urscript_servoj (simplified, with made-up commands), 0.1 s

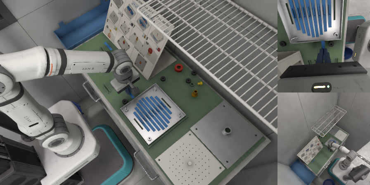R joints 7 0 127 1 52 -98, 415 -41 87, 0 1 -100, -100 0 0, 3. Torso joints 358. Base. Camera 262 -434 868, 21 41 -89, 80 -60 -9
servoj([0.1253, 0.0077, 2.2220, 0.0189, 0.9104, -1.7125])
rq_move(249)
set_torso([0.358])
set_base([0.000, 0.000, 0.0000])

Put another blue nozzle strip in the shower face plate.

servoj([0.2828, -0.0192, 2.2524, 0.0066, 0.9101, -1.8627])
rq_move(255)
set_base([0.000, 0.000, 0.0001])
